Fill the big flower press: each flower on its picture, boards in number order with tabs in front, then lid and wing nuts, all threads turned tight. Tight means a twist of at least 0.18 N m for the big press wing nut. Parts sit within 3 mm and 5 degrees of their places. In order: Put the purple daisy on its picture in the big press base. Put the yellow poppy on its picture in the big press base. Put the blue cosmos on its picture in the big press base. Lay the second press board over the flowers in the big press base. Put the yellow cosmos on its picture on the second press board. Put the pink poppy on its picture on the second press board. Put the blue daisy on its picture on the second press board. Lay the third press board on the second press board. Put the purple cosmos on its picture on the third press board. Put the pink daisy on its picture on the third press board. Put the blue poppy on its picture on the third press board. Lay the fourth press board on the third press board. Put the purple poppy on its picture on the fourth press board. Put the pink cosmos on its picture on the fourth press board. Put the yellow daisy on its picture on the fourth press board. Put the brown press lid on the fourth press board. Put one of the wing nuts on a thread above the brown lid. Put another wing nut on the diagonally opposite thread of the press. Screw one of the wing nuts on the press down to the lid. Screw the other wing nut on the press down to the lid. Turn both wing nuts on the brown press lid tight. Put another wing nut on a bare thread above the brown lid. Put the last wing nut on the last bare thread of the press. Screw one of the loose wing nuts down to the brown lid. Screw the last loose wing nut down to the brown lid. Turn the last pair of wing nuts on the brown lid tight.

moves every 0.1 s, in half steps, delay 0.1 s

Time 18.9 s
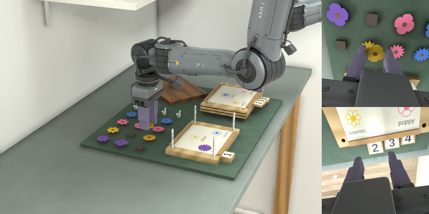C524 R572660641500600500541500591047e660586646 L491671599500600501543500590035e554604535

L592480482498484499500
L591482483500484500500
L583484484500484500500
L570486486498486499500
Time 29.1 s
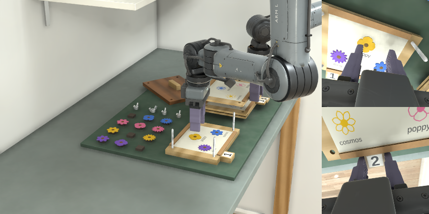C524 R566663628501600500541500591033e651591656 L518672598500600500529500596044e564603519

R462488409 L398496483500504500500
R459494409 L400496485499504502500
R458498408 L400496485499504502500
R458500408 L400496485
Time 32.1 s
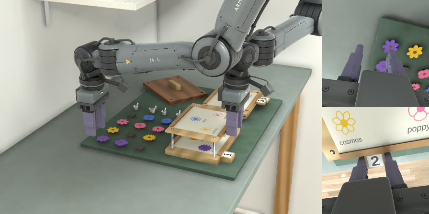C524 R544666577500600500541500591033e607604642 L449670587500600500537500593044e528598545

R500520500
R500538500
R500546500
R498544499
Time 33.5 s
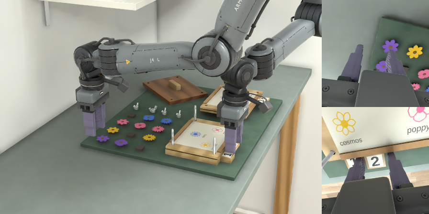C524 R544677577500600500541500591044e607604639 L449670587500600500537500593044e528598545

R507440514
R519444543
R531464572
R539480587
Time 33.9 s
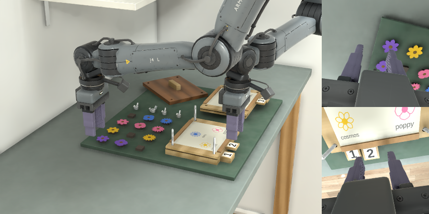C524 R547667584500600500541500591044e613604648 L449669587500600500536500593044e528598545

R542492589
R541496591
R539496592
R539496592
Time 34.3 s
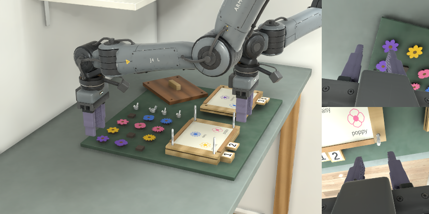C524 R555665601500600500541500591044e625601657 L449670587500600500537500593044e528598545

R539496589 L503500505
R541496591 L517502536
R539496589 L532502570
R538496591 L541506591
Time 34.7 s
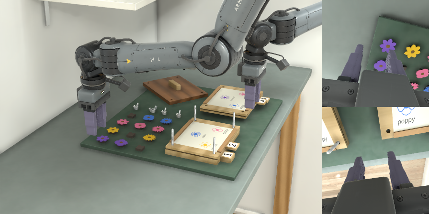C524 R563664621500600499541501591044e644594660 L451670590500600500537500593044e528598546

R536496590 L539514589
R536496584 L527538560
R532496573 L513558527
R521498552 L503544505
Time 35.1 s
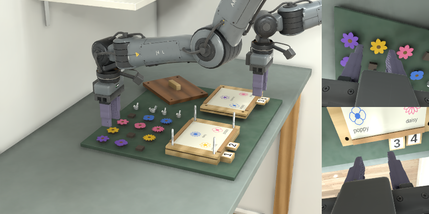C524 R572663641500600500541500591044e660586643 L458674608500600500537500593044e527596553

R512500532 L499516502500500500489
R506500521 L499504502
R504500511
R502500504 L501500498
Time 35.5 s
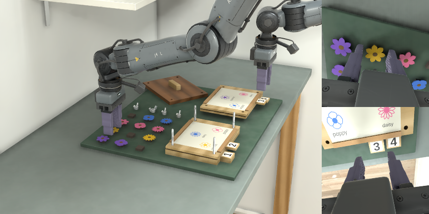C524 R576662650500600500541500591044e661584630 L459680609500600500536500593044e525594555

hold
hold
hold
hold
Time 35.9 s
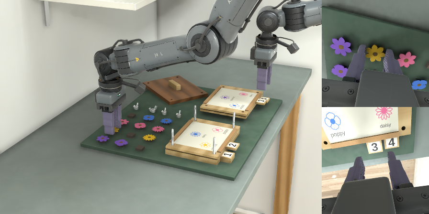C524 R576662651500600500541500591044e661584629 L459680609500600500536500593035e525594555

hold
L517476493500502500500
L537454482
L563456470500502500500
L578464462500504500500
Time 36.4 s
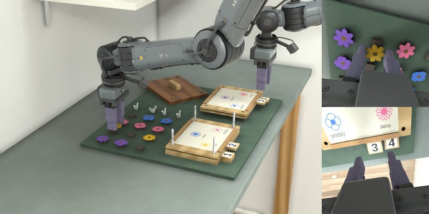C524 R576662651500600500541500591044e661584629 L463675607500600500537500593035e531598551

L588468460
L589470458500504500500
L589470458498504499500
L589472455498504499500
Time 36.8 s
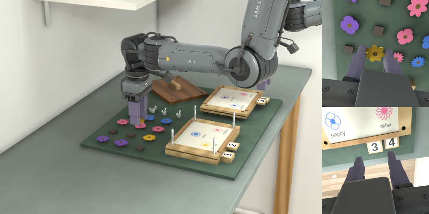C524 R576662650500600500541500591044e661584629 L481667598499600501540500592035e549604538

L589474458500504500500
L590480457500504500500
L592490458498504499500
L590498457500504497500
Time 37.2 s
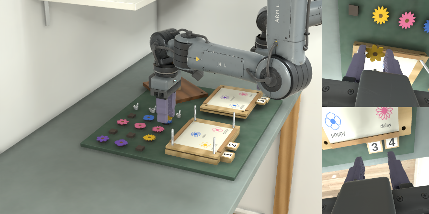C524 R576662650500600500541500591044e661584629 L501661589499600500543500590035e563604523

L585504460
L575508465500502500500
L553508475
L534506485
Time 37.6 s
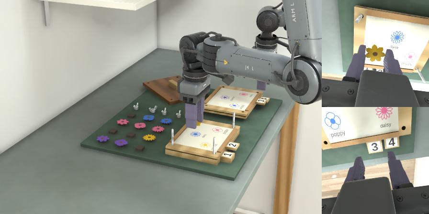C524 R576662650500600500541500591044e661584629 L521662579500600500545500589035e574598505

L519504493
L511502494
hold
hold
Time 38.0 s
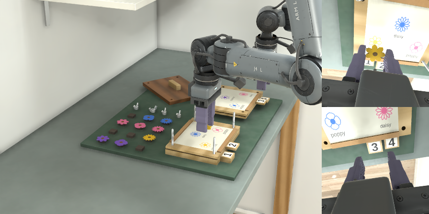C524 R576662650500600500541500591044e661584629 L525663577500600500545500589035e575597502

hold
L500528500
L502552501
L502554501
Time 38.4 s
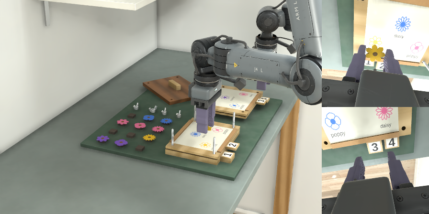C524 R576662650500600500541500591044e661584630 L525667577500600500545500589035e575598504

L500546500
L498530499
L500512500500500500509
L500504500
